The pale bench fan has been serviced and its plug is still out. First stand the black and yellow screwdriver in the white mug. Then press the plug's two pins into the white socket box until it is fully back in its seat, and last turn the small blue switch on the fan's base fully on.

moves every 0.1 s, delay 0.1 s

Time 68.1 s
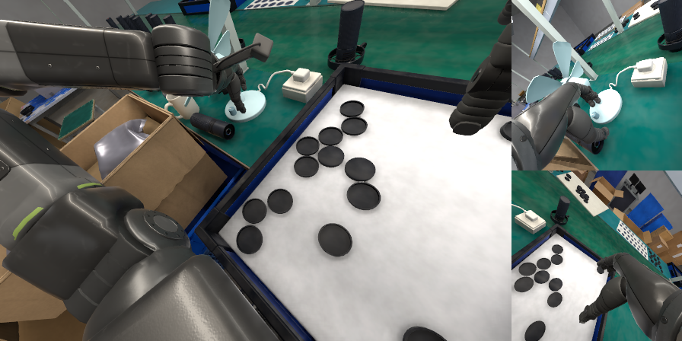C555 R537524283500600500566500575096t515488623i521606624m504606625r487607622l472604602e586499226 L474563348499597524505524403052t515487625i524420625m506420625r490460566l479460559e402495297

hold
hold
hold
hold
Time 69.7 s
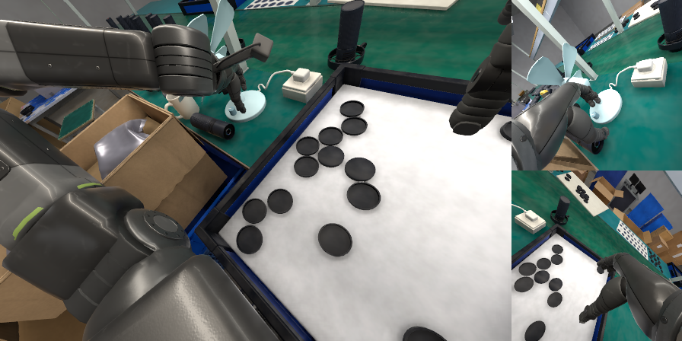C555 R537524283500600500566500575096t515488623i521606624m504606625r487607622l472604602e586499226 L474563348499597524505524403052t515487625i524420625m506420625r490460566l479460559e402495297

hold
hold
hold
hold
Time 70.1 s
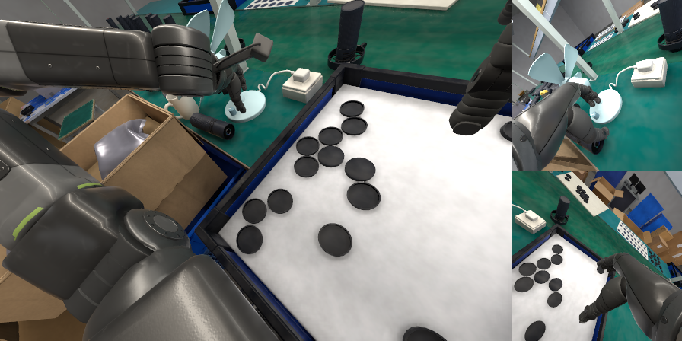C555 R537524283500600500566500575096t515488623i521606624m504606625r487607622l472604602e586499226 L474563348499597524505524403052t515487625i524420625m506420625r490460566l479460559e402495297

hold
hold
hold
hold
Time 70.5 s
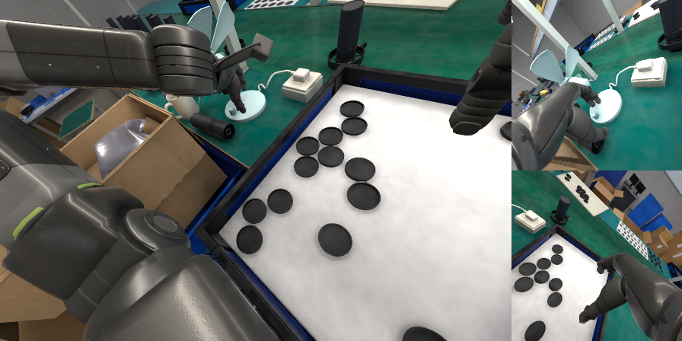C555 R537524283500600500566500575096t515488623i521606624m504606625r487607622l472604602e586499226 L474563348499597524505524403052t515487625i524420625m506420625r490460566l479460559e402495297

hold
hold
hold
hold
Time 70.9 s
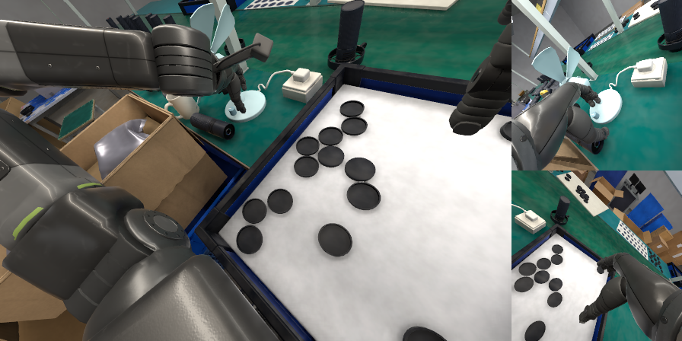C555 R537524283500600500566500575096t515488623i521606624m504606625r487607622l472604602e586499226 L474563348499597524505524403052t515487625i524420625m506420625r490460566l479460559e402495297

hold
hold
hold
hold
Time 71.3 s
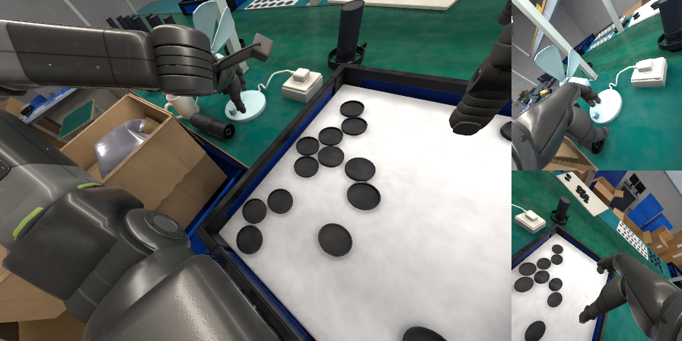C555 R537524283500600500566500575096t515488623i521606624m504606625r487607622l472604602e586499226 L474563348499597524505524403052t515487625i524420625m506420625r490460566l479460559e402495297

hold
hold
hold
hold
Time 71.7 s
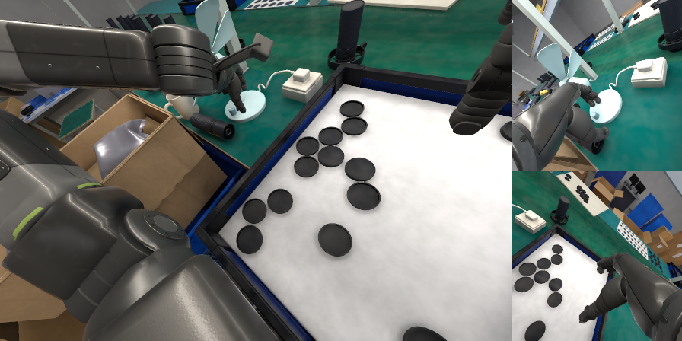C555 R537524283500600500566500575096t515488623i521606624m504606625r487607622l472604602e586499226 L474563348499597524505524403052t515487625i524420625m506420625r490460566l479460559e402495297

hold
hold
hold
hold
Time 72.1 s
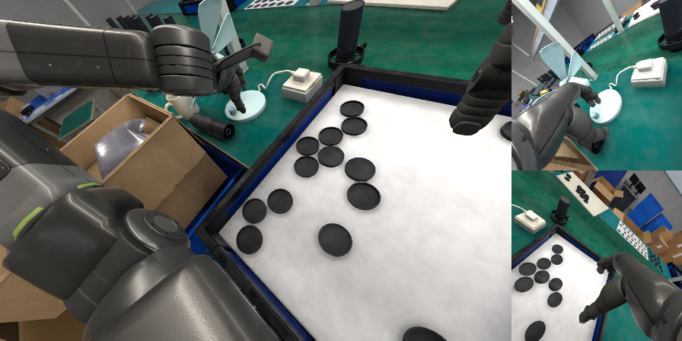C555 R537524283500600500566500575096t515488623i521606624m504606625r487607622l472604602e586499226 L474563348499597524505524403052t515487625i524420625m506420625r490460566l479460559e402495297

hold
hold
hold
hold
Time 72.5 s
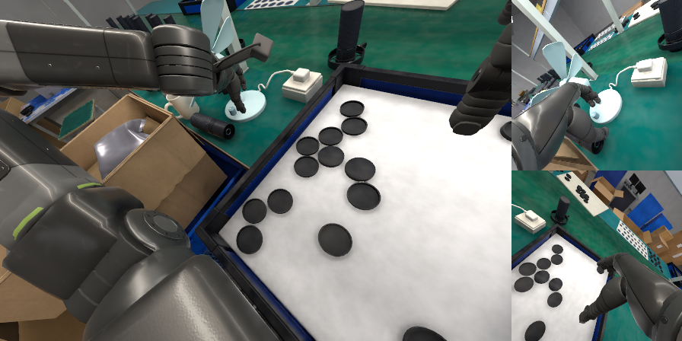C555 R537524283500600500566500575096t515488623i521606624m504606625r487607622l472604602e586499226 L474563348499597524505524403052t515487625i524420625m506420625r490460566l479460559e402495297

hold
hold
hold
hold
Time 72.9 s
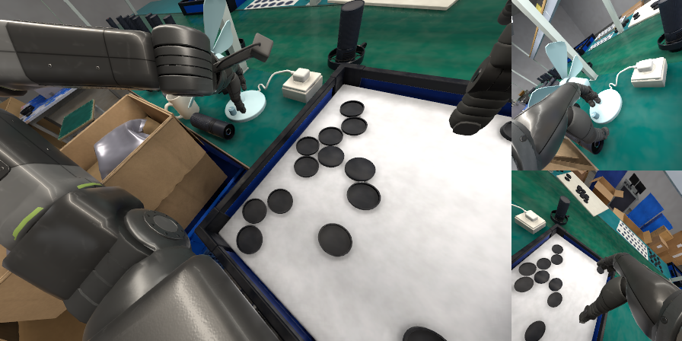C555 R537524283500600500566500575096t515488623i521606624m504606625r487607622l472604602e586499226 L474563348499597524505524403052t515487625i524420625m506420625r490460566l479460559e402495297

hold
hold
hold
hold
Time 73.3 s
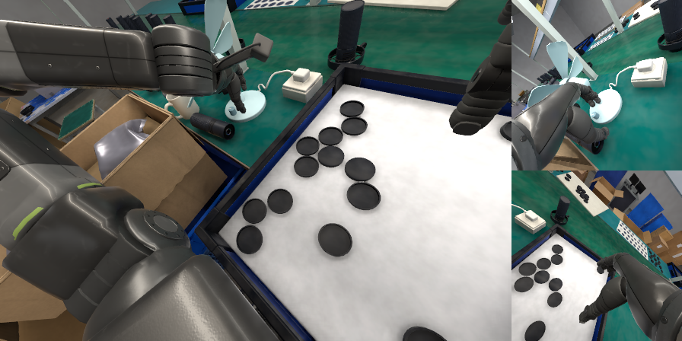C555 R537524283500600500566500575096t515488623i521606624m504606625r487607622l472604602e586499226 L474563348499597524505524403052t515487625i524420625m506420625r490460566l479460559e402495297

done
